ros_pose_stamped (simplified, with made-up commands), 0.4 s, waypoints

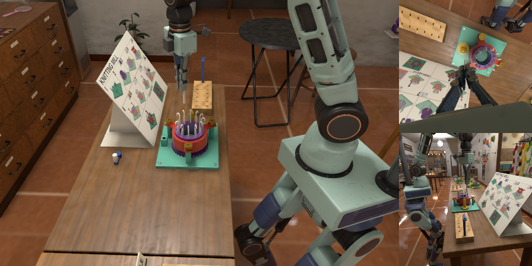R 323 -383 1075, 0 0 -100, -26 96 0, 2. Base. Camera 532 463 1573, -24 -74 -63, -95 30 0
pose: {position: {x: 0.3229, y: -0.3826, z: 1.0747}, orientation: {x: -0.133, y: 0.991, z: -0.002, w: 0.001}}
gripper: {position: 0.0025}
base: {forward: 0.0000, left: 0.0000, turn_left: 0.000}

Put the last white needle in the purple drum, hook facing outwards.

pose: {position: {x: 0.3601, y: -0.3314, z: 1.0747}, orientation: {x: 0.121, y: 0.993, z: 0.002, w: 0.002}}
gripper: {position: 0.0000}
